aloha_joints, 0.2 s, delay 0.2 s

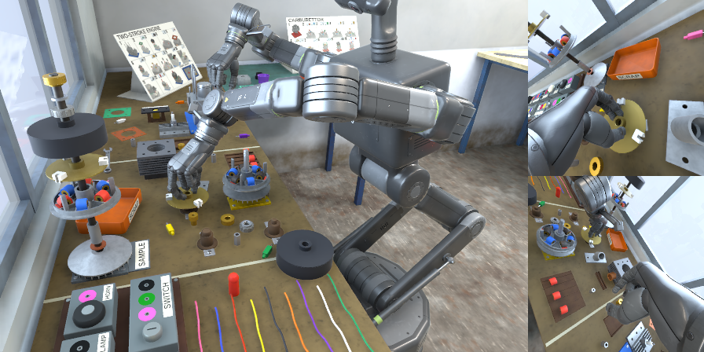R joints 119 83 -74 130 -82 80 -154, 391 -283 207, 0 0 -100, 91 42 0, 11, tips 15 28 124, 15 65 125, 6 43 74, -10 40 66, -21 39 59. L joints 119 3 -115 82 73 -72 100, 595 -34 55, 0 0 -100, -97 -26 0, 18, tips 14 -29 124, 24 -61 125, 6 -62 124, -10 -43 56, -22 -42 51. Torso joints 164. Base. Camera 779 758 555, -39 -78 -50, -90 44 1
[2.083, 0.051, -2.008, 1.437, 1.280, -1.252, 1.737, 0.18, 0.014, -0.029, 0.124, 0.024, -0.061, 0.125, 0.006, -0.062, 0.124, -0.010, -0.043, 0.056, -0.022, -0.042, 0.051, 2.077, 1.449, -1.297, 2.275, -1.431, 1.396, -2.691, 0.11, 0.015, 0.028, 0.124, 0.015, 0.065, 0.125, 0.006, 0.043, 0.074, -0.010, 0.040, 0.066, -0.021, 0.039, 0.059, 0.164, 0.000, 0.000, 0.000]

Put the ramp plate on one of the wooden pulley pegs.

[2.068, 0.049, -2.014, 1.436, 1.266, -1.246, 1.747, 0.03, 0.014, -0.032, 0.124, 0.024, -0.059, 0.125, 0.006, -0.061, 0.124, -0.010, -0.043, 0.056, -0.022, -0.042, 0.051, 2.077, 1.449, -1.297, 2.276, -1.431, 1.396, -2.690, 0.11, 0.015, 0.028, 0.124, 0.015, 0.065, 0.125, 0.006, 0.043, 0.074, -0.010, 0.040, 0.066, -0.021, 0.039, 0.059, 0.164, 0.000, 0.000, 0.000]
